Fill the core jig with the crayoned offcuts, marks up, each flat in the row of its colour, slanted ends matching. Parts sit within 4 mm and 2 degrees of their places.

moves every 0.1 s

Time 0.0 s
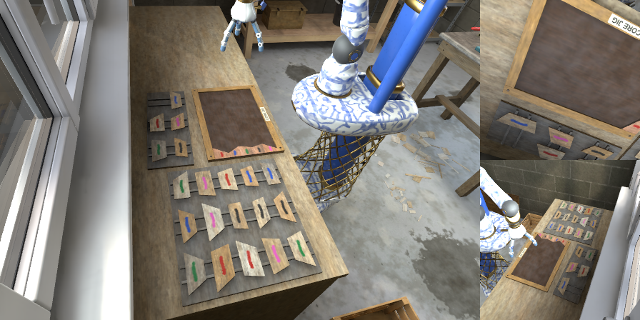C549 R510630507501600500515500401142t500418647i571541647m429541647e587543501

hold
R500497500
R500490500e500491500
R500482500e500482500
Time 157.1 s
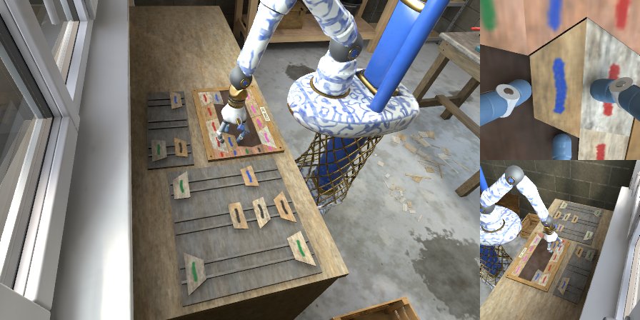C549 R506692445493600493404495527059t500464647i532519647m467521647e542556465

R501500500m493500499
Rm494498499
Rm496497499
Rm502498500
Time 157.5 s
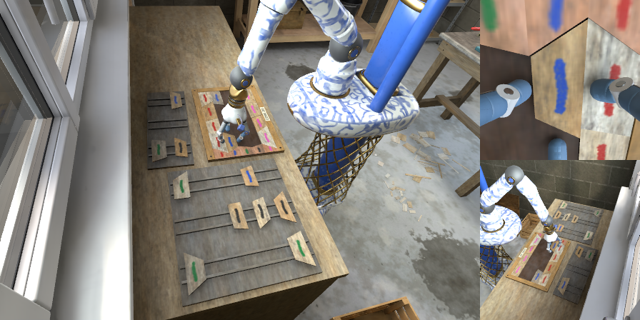C549 R506692445493600493404495527062t500464647i532519647m461519646e542556465

R500499500m504500501
R500495500m505501501
R500490499
R503485495
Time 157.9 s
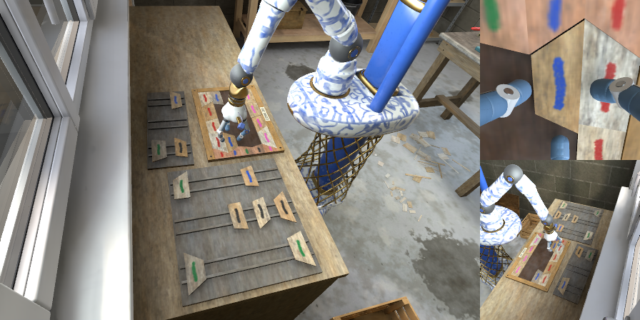C549 R506689444493600493404495527059t500464647i532519647m465520647e544555466

R506483488500500499500
R510484477501500498500
R513487468502500498500
R518493458502500498500
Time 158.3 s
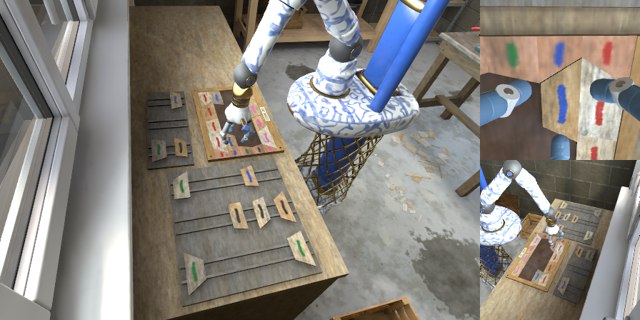C549 R510683434495600495404497527059t500464647i532519647m466520647e550552461

R520498453502500498500
R521502450502500497500
R521504451502500497500
R519507456502500498500
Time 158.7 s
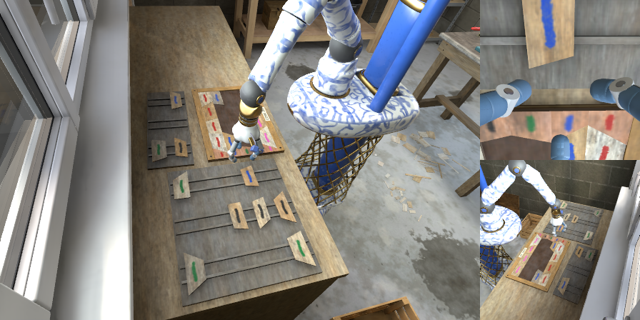C549 R518684413499600498404500527059t500464647i532519647m466520647e554555448

R516508462502500499500
R512508472501500499500
R508506482500500499500
R504503492
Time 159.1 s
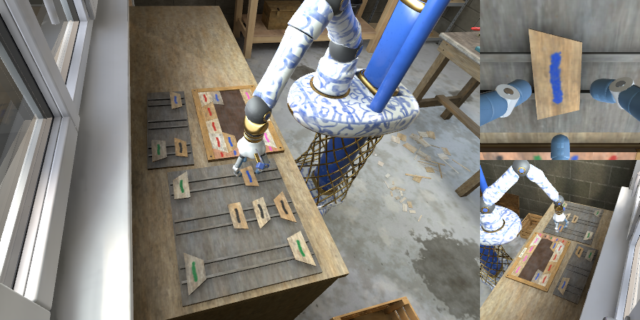C549 R522687403501600500404501527059t500464647i532519647m466520647e557560439

hold
R500499500
hold
hold
hold
